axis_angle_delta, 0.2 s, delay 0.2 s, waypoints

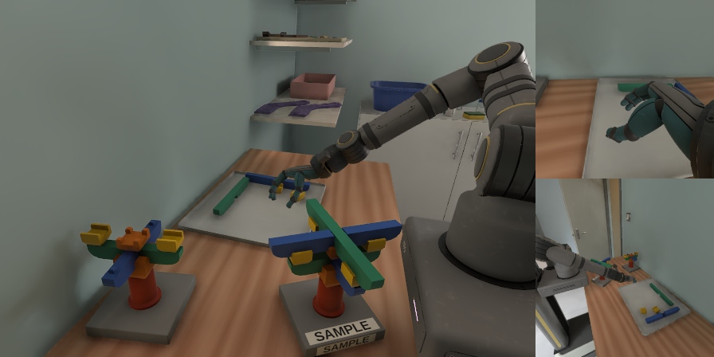R 451 -193 108, 32 54 -78, 86 -51 0, 46, tips 13 10 105, 17 69 105, 4 69 106. Base. Camera 298 498 492, 24 -88 -42, -96 -27 2

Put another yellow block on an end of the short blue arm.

position: 0.0 -0.2 -0.1; rotation: 0.29 -0.06 -0.96 0.2; thumb: 0.0 0.0 0.0; index: 0.0 0.0 0.0
base: -0.2 -9.5 -0.1
